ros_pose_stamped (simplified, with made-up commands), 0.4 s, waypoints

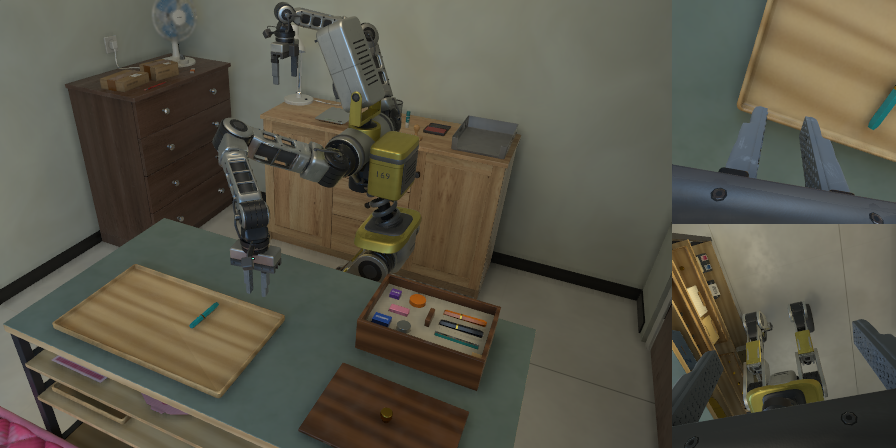R 390 -103 1246, 0 0 -100, 0 -100 0, 110. L 40 624 948, 0 1 -100, 99 16 0, 29. Base. Camera -554 1466 1747, 36 -78 -51, -90 -44 4
right_pose: {position: {x: 0.3898, y: -0.1029, z: 1.2465}, orientation: {x: 1.000, y: 0.000, z: 0.000, w: 0.000}}
right_gripper: {position: 0.1100}
left_pose: {position: {x: 0.0401, y: 0.6242, z: 0.9479}, orientation: {x: -0.648, y: -0.761, z: -0.003, w: 0.006}}
left_gripper: {position: 0.0290}
base: {forward: 0.0000, left: 0.0000, turn_left: 0.000}

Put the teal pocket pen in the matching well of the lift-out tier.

right_pose: {position: {x: 0.3899, y: -0.1029, z: 1.2464}, orientation: {x: 1.000, y: 0.000, z: 0.000, w: 0.000}}
left_pose: {position: {x: 0.1672, y: 0.6663, z: 0.9178}, orientation: {x: -0.714, y: -0.700, z: 0.001, w: -0.001}}
